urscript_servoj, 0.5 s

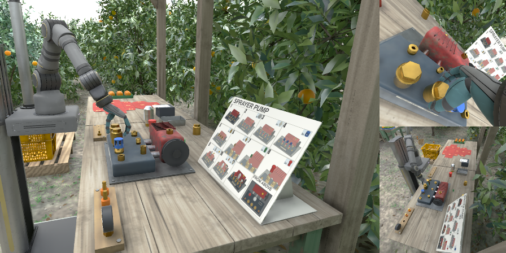R joints 63 30 2 102 40 34 -80, 338 -371 118, -13 2 -99, 97 -22 -13, 52, tips 13 7 105, 20 72 105, 5 72 106. Torso joints 588. Base. Camera 265 -1363 412, 35 90 -27, 94 -35 3
servoj([1.0969, 0.5169, 0.0266, 1.7815, 0.6904, 0.5908, -1.3920])
rq_move(89)
set_thumb([0.013, 0.007, 0.105])
set_index([0.020, 0.072, 0.105])
set_middle([0.005, 0.072, 0.106])
set_torso([0.588])
set_base([0.000, 0.000, 0.0000])

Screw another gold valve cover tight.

servoj([1.1820, 0.8873, 0.1859, 1.1707, 0.3215, 1.3865, -2.1967])
set_index([0.020, 0.071, 0.105])
set_middle([0.005, 0.071, 0.106])
set_base([0.000, 0.000, 0.0002])
